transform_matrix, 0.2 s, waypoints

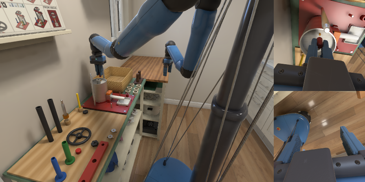R 323 -467 142, 0 0 -100, 0 -100 0, 94. L 657 -21 207, 0 0 -100, -95 -32 0, 13. Base. Camera -52 629 557, 47 -75 -47, -85 -53 1
right matrix: 1.000 -0.001 0.001 0.323 -0.001 -1.000 0.000 -0.467 0.001 0.000 -1.000 0.142; gripper: 0.094
left matrix: 0.321 -0.947 -0.001 0.657 -0.947 -0.321 0.002 -0.021 -0.002 0.000 -1.000 0.207; gripper: 0.013
base: 0.000 0.000 0.000

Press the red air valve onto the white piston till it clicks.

left matrix: 0.321 -0.947 0.000 0.656 -0.947 -0.321 0.002 -0.021 -0.002 -0.001 -1.000 0.193; gripper: 0.000
